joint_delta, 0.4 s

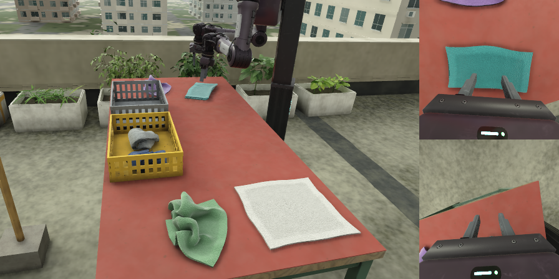R joints -2 12 -21 102 40 -98 55, 424 -210 898, 3 -8 -100, -96 -29 -1, 42. L joints -1 16 -59 108 39 -90 25, 320 20 883, 13 1 -99, 7 -100 0, 56. Torso joints 875. Base. Camera -169 1646 1391, 23 -86 -47, -96 -28 5

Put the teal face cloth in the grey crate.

L451440577428476552456497 B500500500
